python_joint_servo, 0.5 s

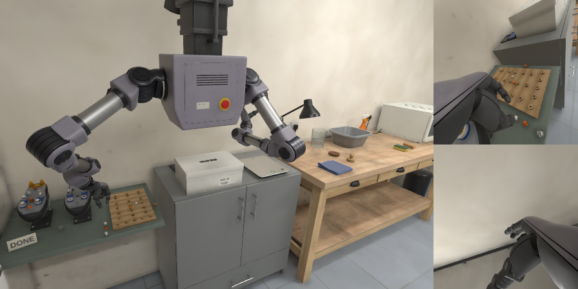R joints -46 18 139 42 64 -153, 237 -423 567, 2 -73 68, 82 40 41, 96, tips 15 -12 123, 26 105 124, 5 106 125, -16 106 122, -40 102 103. L joints -49 56 115 67 -26 -33, 221 395 149, -6 -5 -100, -79 61 2, 13, tips 15 -27 124, 22 -66 125, 5 -44 75, -11 -40 66, -27 -38 59. Torso joints 658. Base. Camera -886 402 813, 83 -44 -34, -46 -89 3
right.servo_j([-0.811, 0.308, 2.435, 0.732, 1.118, -2.663])
right.gripper.move(0.096)
right.move_thumb(0.015, -0.012, 0.123)
right.move_index(0.026, 0.105, 0.124)
right.move_middle(0.005, 0.106, 0.125)
right.move_ring(-0.016, 0.106, 0.122)
right.move_little(-0.040, 0.102, 0.103)
left.servo_j([-0.852, 0.971, 2.003, 1.163, -0.452, -0.578])
left.gripper.move(0.013)
left.move_thumb(0.015, -0.027, 0.124)
left.move_index(0.022, -0.066, 0.125)
left.move_middle(0.005, -0.044, 0.075)
left.move_ring(-0.011, -0.040, 0.066)
left.move_little(-0.027, -0.038, 0.059)
torso.move(0.658)
base.move(0.000, 0.000, 0.000)

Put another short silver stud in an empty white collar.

left.servo_j([-0.799, 0.698, 1.809, 1.147, -0.407, -0.826])
left.move_index(0.023, -0.067, 0.125)
